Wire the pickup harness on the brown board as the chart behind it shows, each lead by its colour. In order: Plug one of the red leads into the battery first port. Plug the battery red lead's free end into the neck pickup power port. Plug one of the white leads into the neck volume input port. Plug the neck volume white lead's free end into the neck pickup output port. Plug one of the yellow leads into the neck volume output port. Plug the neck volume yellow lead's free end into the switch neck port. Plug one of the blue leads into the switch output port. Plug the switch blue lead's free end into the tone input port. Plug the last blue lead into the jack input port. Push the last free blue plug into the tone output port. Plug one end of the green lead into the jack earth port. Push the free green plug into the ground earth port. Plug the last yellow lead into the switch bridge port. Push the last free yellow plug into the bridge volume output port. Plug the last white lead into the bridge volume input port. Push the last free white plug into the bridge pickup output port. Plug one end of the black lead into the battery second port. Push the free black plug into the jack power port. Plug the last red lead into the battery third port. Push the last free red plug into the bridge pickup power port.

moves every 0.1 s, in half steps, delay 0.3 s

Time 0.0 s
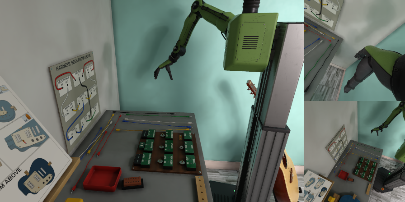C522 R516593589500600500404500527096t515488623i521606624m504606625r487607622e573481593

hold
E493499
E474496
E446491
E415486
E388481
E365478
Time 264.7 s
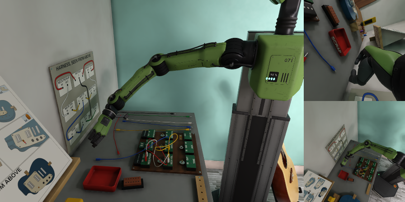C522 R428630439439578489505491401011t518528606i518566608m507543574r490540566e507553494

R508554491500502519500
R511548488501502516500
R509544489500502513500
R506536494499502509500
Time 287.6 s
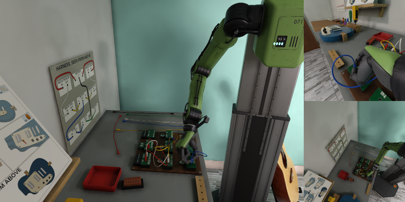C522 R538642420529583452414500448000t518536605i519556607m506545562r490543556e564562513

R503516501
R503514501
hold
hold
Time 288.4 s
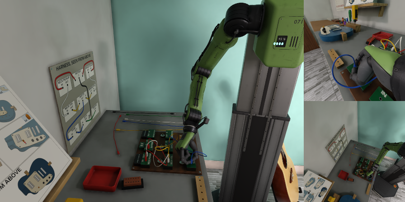C522 R538643420528583451414500449000t518536605i519556607m506545562r490543556e565562513

R499494504499500498500t500498500i500502500
R495486510501500497500t500497500i500503500
R492480513501500497500t500496501i499507500m500499504r500498504
R488470514503498495500m500499506r500497506
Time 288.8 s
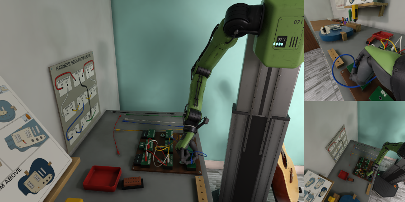C522 R538643421529583452414500449002t518534605i519557607m506545562r490543556e565562513

R483456507503498495500m500500507r500497507
R480444498504498494500m500500506r500499506
R473434488506500494500m500500505
R464426480509500495500m500500504r500500502
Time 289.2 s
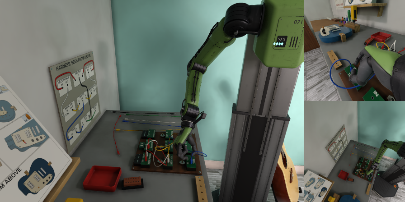C522 R536638424532582453415503448008t518530606i518564607m506544567r490541560e559557517

R459422477512500498500m500500502r500500501
R462430479515500500500m500500501
R479458488
R494486496
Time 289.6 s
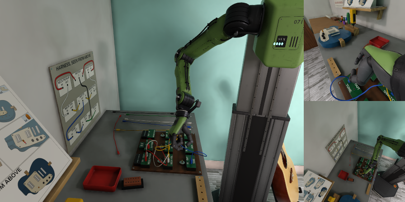C522 R529622421535584458415510448009t518530606i518565608m506544573r490540565e541544518

hold
hold
hold
B507500500
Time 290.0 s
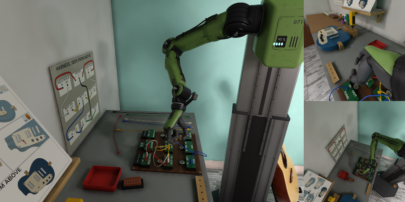C522 R525615419535586463415513449009t518530606i518565608m506544574r490540566e524532512

B519500500
B532500499
B543500498
B552500499
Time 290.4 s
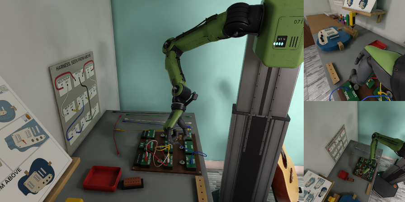C522 R525615417535586462415512448009t518530606i518565608m506544574r490540566e524532511

B558500499
B561500499
B560500500
B557500500
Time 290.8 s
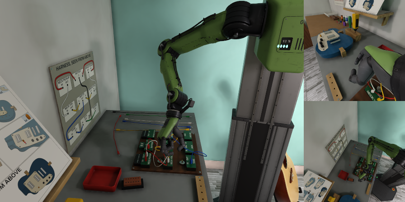C522 R517615398535586463415513448009t518530606i518565608m506544574r490540566e517532494

B550500500
B541500500
B529500500
B516500500
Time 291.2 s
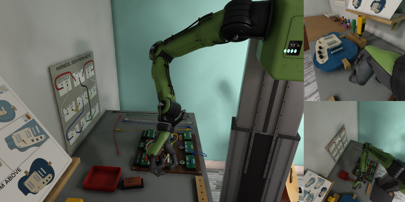C522 R506615371536586463415513449009t518530606i518565608m506544574r490540566e506532465

B505500499
B500500494
B499500485
B500500475
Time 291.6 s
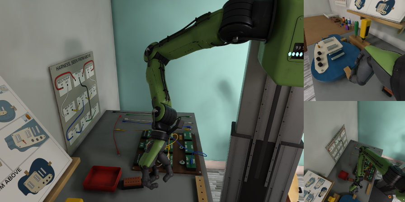C522 R503615364535586463415513449009t518530606i518565608m506544574r490540566e502532457

R499500498500502500500 B500500467
B500500458
R501500502 B500500450
B500500443
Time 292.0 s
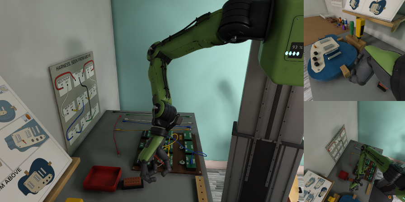C522 R501615370533586461412513454009t518530606i518565608m506544574r490540566e505532462

B500500438
B500500432
B500500427
B500500424
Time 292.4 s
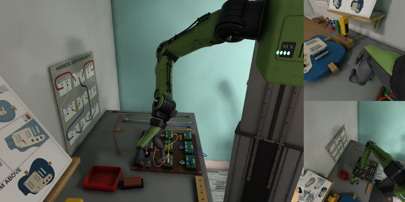C522 R497615388526586456406513469009t518530606i518565608m506544574r490540566e515532476

B500500422
B500500420
B501500419
B501500420
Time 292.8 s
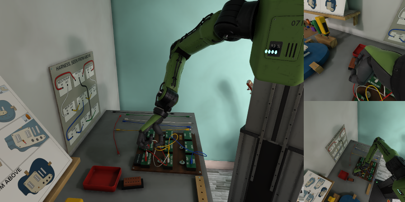C522 R496615412516586451401513491009t518530606i518565608m506544574r490540566e533532495

B500500422
B500500424
B500500428
B500500432
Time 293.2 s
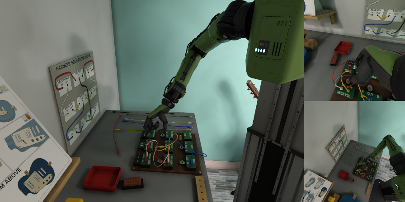C522 R501615439503586449402513515009t518530606i518565608m506544574r490540566e557532510

B500500438
B500500445
B500500452
B500500459
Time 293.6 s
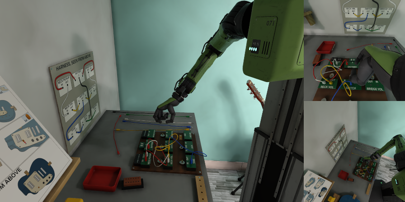C522 R511615461492586449408513536009t518530606i518565608m506544574r490540566e582532518

B500500467
B500500476
B500500485
R498498498 B500500493
